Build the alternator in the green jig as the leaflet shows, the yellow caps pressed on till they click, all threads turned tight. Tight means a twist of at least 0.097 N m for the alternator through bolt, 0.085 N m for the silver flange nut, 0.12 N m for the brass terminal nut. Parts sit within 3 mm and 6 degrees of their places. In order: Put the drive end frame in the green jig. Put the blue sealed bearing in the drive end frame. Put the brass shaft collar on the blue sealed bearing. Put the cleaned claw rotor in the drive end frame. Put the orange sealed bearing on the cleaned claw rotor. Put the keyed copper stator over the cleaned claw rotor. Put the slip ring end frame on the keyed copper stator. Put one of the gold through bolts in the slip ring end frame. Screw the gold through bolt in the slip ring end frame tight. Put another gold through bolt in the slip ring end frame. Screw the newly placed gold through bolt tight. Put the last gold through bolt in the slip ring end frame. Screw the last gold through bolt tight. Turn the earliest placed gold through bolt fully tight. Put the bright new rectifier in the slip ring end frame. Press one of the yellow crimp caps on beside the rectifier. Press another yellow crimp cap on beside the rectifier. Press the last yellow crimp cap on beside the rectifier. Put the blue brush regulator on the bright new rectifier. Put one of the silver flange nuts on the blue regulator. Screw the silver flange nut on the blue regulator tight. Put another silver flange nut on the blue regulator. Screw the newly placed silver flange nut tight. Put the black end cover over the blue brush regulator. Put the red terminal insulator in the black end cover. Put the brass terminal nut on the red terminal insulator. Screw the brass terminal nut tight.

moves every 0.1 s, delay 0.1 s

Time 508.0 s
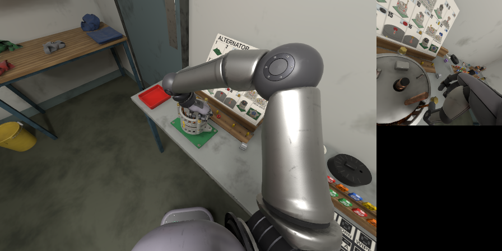C555 R517613339500600500600500494017t516517591i515555590m505536562r491534555e544534298 E494554

R502487513500460500500t499501500i499500502m500500501r500500501e521489490
R503489513500460500500t501514495i502486494m500500498r500500498e523490490
R503490513500460500500t500501500i500500501m500500499r501500500e525492489
R503492512500460500500i499505501e528495490
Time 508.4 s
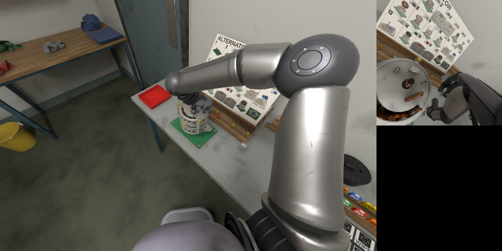C555 R518609344500600500593500536006t514525589i515551590m505536562r491534555e550531295 E494554

R503493513500460500500m500500501r500500501e530497490
R503494513500460500500i499504501e532499490
R503495513500460500500e533502491
R503496512500460500500e534505491
